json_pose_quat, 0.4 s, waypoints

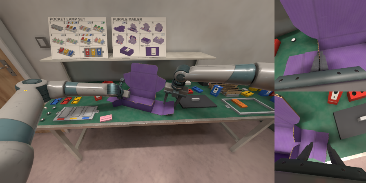R 659 -119 54, 21 3 -98, -16 -98 -6, 63. L 746 211 20, 74 -14 -66, -18 -98 0, 2. Base. Camera 137 15 494, 81 16 -57, 19 -98 0
{"right": {"position": [0.659, -0.119, 0.054], "rotation": [0.024, -0.991, 0.085, -0.104], "gripper": 0.063}, "left": {"position": [0.746, 0.211, 0.020], "rotation": [0.038, 0.908, -0.083, 0.410], "gripper": 0.002}, "base": [0.000, 0.000, 0.000]}

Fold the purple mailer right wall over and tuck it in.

{"right": {"position": [0.667, -0.076, 0.081], "rotation": [0.036, -0.990, 0.085, -0.107], "gripper": 0.060}, "left": {"position": [0.746, 0.210, 0.001], "rotation": [0.040, 0.915, -0.084, 0.392], "gripper": 0.000}}
